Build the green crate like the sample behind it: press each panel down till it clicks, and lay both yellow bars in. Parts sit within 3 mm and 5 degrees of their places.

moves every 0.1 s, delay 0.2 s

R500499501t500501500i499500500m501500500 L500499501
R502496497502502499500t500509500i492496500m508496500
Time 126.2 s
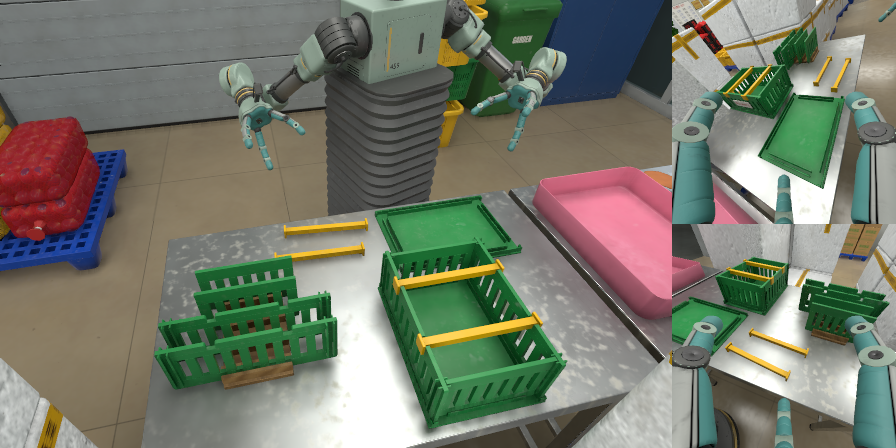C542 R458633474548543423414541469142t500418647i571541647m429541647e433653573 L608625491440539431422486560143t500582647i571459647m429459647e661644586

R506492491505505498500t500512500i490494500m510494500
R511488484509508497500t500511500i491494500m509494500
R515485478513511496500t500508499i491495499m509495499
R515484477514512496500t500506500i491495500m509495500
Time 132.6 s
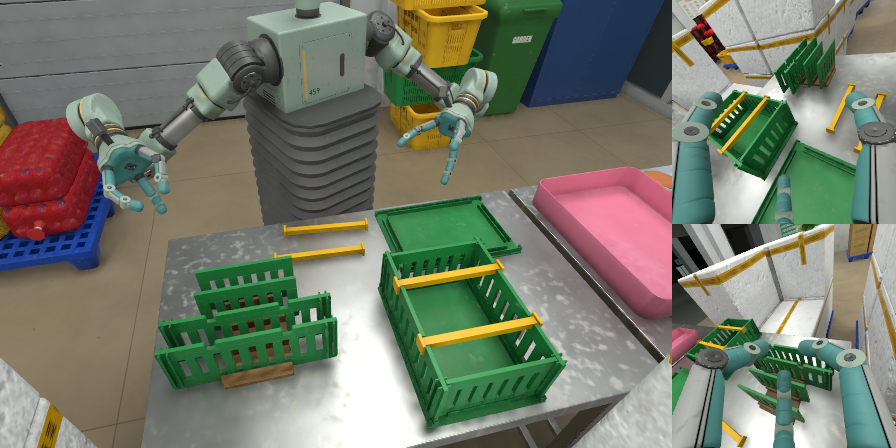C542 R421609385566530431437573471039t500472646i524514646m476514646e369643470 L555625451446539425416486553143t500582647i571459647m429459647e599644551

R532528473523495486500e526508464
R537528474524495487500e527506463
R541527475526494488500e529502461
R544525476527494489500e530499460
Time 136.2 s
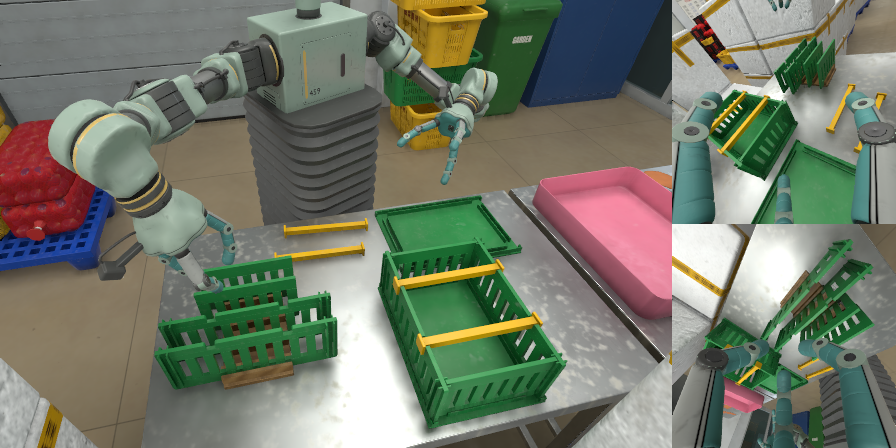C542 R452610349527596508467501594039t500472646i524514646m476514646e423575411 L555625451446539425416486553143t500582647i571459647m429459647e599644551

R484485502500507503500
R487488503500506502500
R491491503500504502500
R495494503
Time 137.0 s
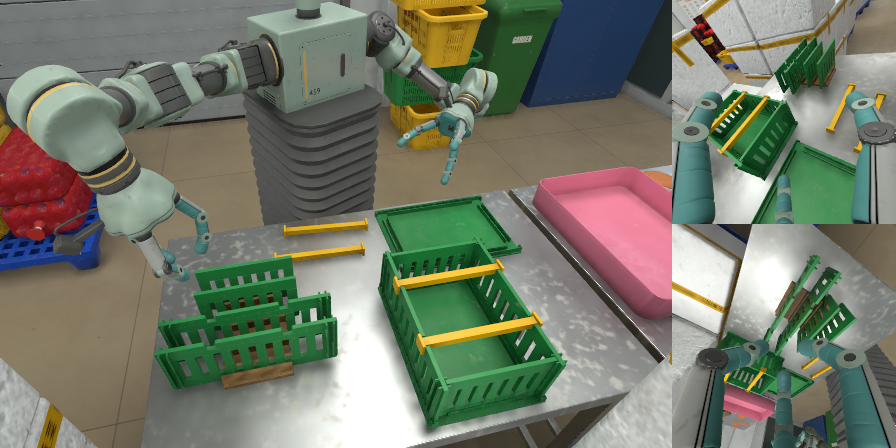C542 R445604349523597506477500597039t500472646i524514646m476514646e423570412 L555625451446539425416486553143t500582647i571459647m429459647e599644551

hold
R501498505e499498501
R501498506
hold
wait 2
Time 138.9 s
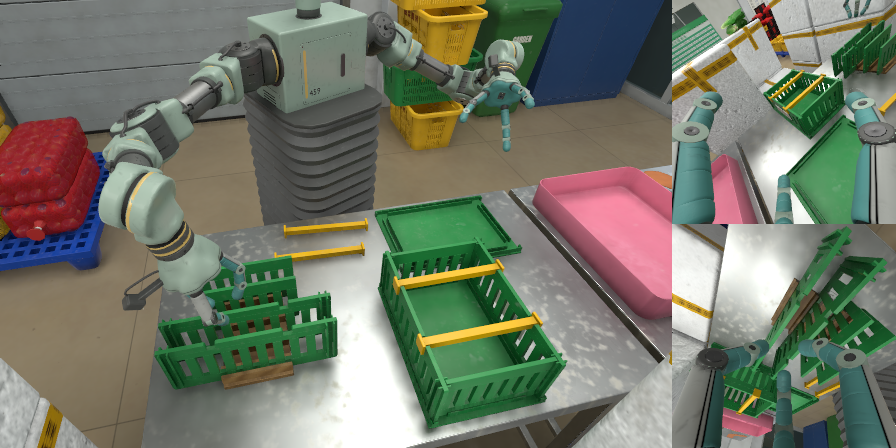C542 R453639352523597506477500597039t500472646i524514646m476514646e411595412 L599610469482531407402495518143t500582647i571459647m429459647e604635581

R505520503 L523488520
hold
hold
hold
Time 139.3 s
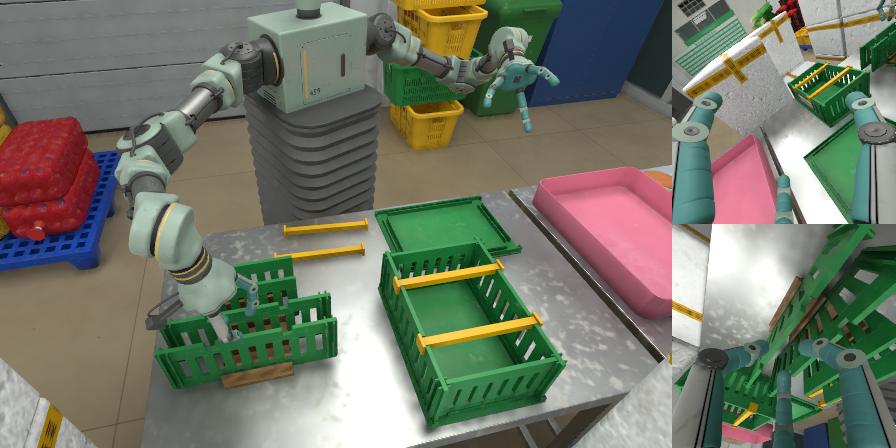C542 R456649353523597506477500597039t500472646i524514646m476514646e411599413 L610605478494529404400498506143t500582647i571459647m429459647e604631589

L500499502
hold
hold
hold
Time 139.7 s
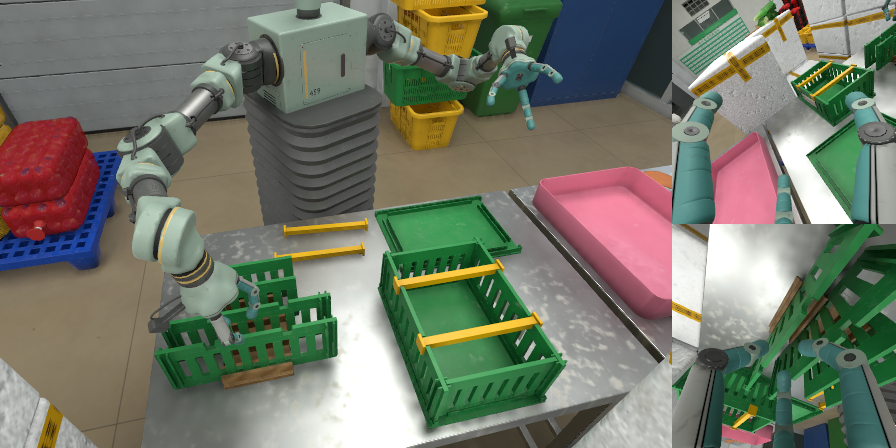C542 R456650353523597506477500597039t500472646i524514646m476514646e411600413 L611605479495529404400498505143t500582647i571459647m429459647e604631589

hold
R499498500 L499498502
hold
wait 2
R503508501t500503500i497498500m503498500
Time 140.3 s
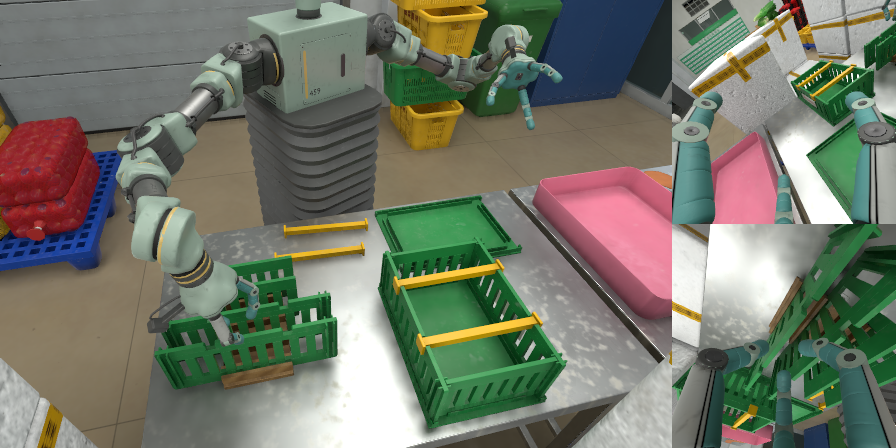C542 R456650352523597506477500597039t500472646i524514646m476514646e412599413 L611604479495529404400498505143t500582647i571459647m429459647e604631590

R505518502t500504500i496498500m504498500
R507526503t500504500
R508528503t500504500i496498500m504498500
R507524503t500504500i496498500m504498500
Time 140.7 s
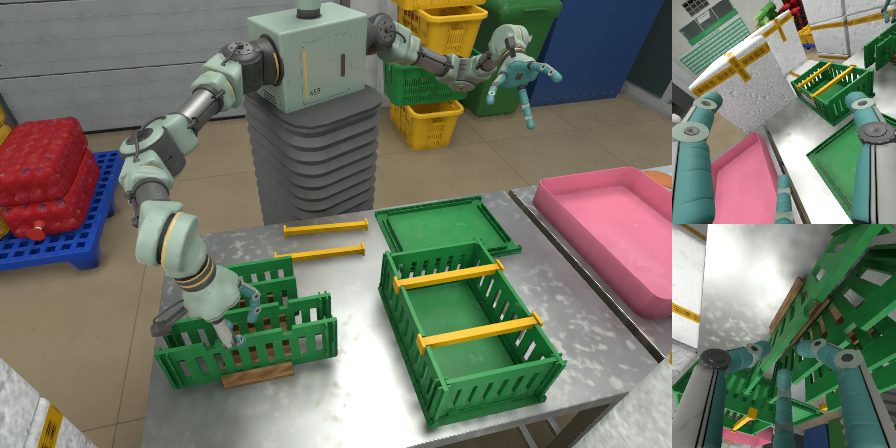C542 R457654352523597506477500597032t500476646i521512646m479512646e412602413 L611604479495529404400498505143t500582647i571459647m429459647e604631590

R506519503t500504500i496498500m504498500
R503512503t500504500i496498500m504498500
Rt500504500i496498500m504498500
Rt500504500i496497500m504497500 L499499502
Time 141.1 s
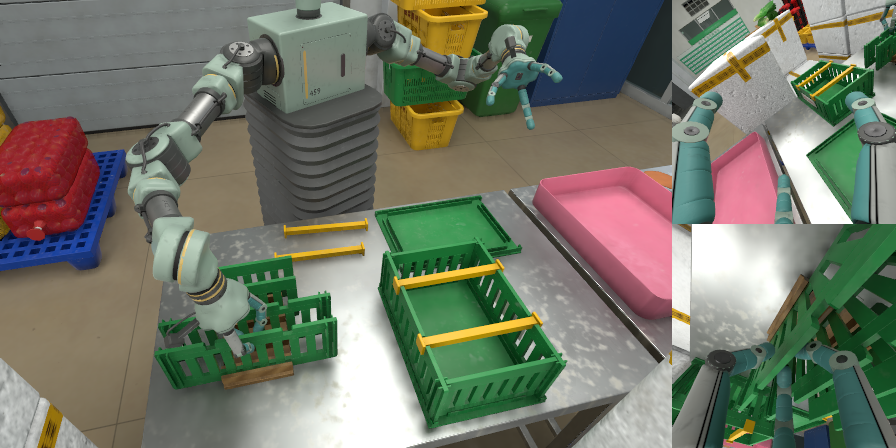C542 R459661353523597506477500597022t500481646i516510646m484510646e413606413 L611604479495529404400498505143t500582647i571459647m429459647e604631590

Rt500504500i496497500m504497500
Rt500504500i496497500m504497500
Rt500504500i496498500m504498500
Rt500499500i500499500m505497500
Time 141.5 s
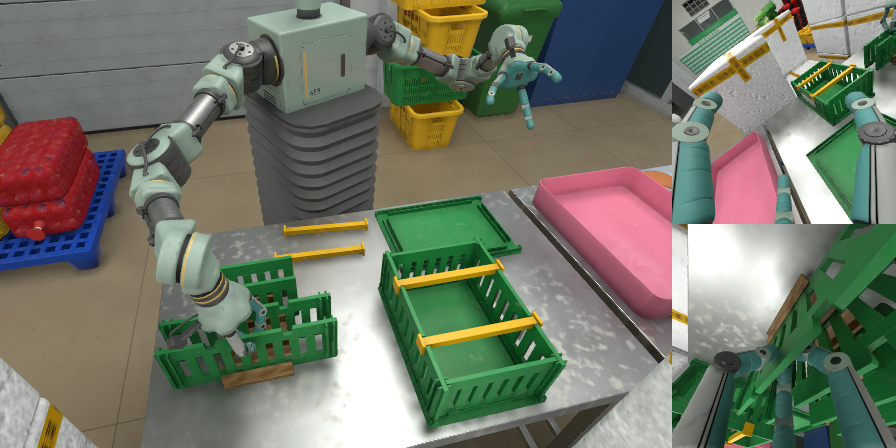C542 R459662353523597506477500597013t500485646i512507647m488507647e413606413 L611604479495529404400498505143t500582647i571459647m429459647e604631590

Rm505497500
Ri501500499m506496499
Rt500515493i483490490m515490489
Rt500528483i468482475m528483474
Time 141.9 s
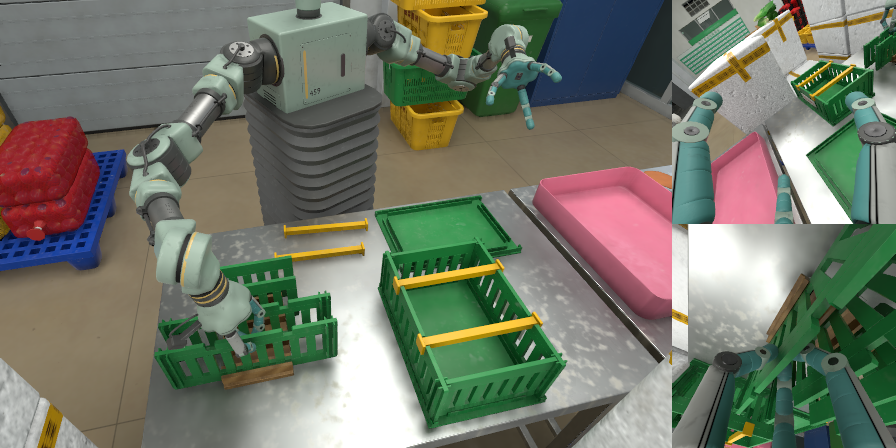C542 R459662353523597506477500597011t500483647i512507647m492505648e413606413 L611604479495529404400498505143t500582647i571459647m429459647e604631590

R499496501t500536474i463478462m535478460
R500485501i467479466m533478463
R501472501t500533476i466479464
R506457503
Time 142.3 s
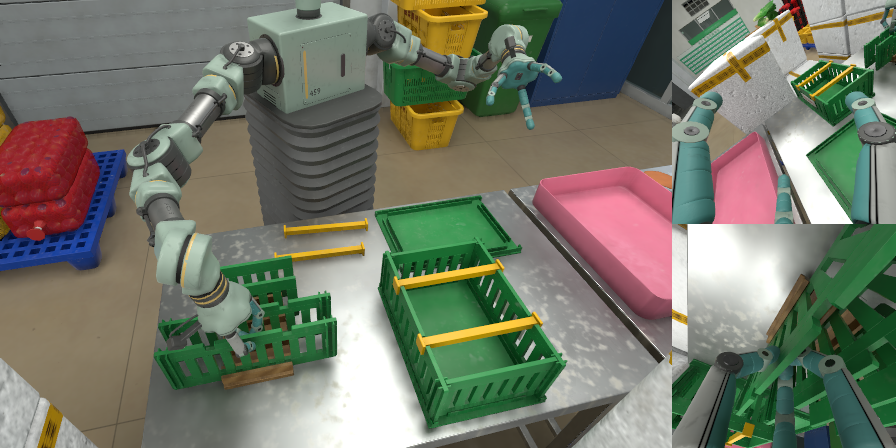C542 R459662353523597506477500597002t500488645i506505644m496505645e413606413 L611604479495529404400498505143t500582647i571459647m429459647e604631590

R514446505m534478462
R528437510499500500500t500532477
R541433514
R553434519
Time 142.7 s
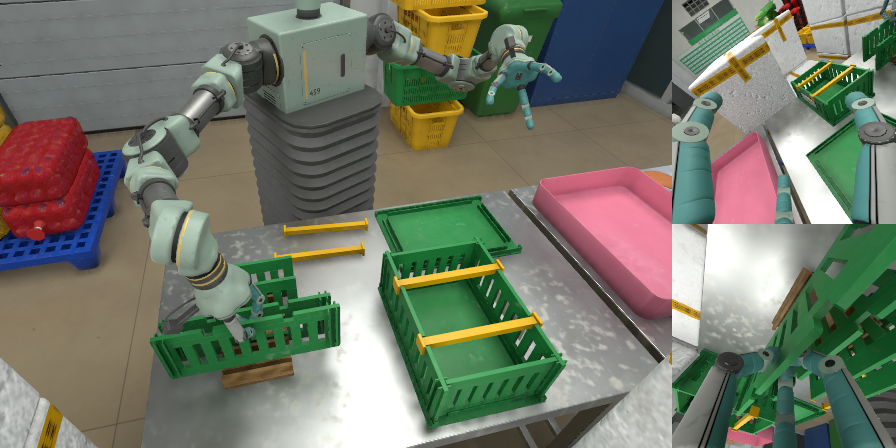C542 R463647354523597505477500597002t500488645i505505644m496505645e414598412 L611604479495529404400498505143t500582647i571459647m429459647e604631590

R561438524
R567447530
R571458536
R573472544
